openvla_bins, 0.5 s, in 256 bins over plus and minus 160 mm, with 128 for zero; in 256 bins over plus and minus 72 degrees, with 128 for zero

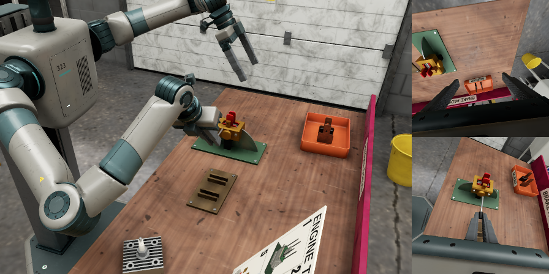R 24 11 1017, 37 42 83, 90 5 -43, 11. L 149 -237 1221, 48 80 36, 38 -57 73, 128. Base. Camera 695, 0 -83 -56

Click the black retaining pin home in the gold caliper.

135 120 144 128 128 128 0 129 126 130 128 128 127 255 128 128 128
